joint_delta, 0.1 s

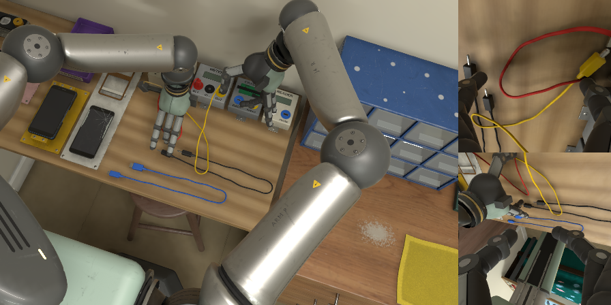R joints 111 29 -120 71 -70 52 -135, 590 -163 214, -25 43 -87, -6 -90 -43, 40, tips 0 -30 145, 23 103 129, 0 28 147, -23 102 130. L joints 93 -5 -119 59 -69 23 -24, 568 -20 28, -12 1 -99, 99 -1 -12, 110, tips 0 64 145, 23 -102 129, 0 -64 147, -23 -102 130. Torso joints 741. Base. Camera 76 -232 1126, 38 4 -92, 31 -95 9

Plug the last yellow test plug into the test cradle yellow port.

R500500500500500500500499t500500500i500500500m500501500r500501499 L502510501510501490505503t500503501i500500500m500499500r500500500 B500500500
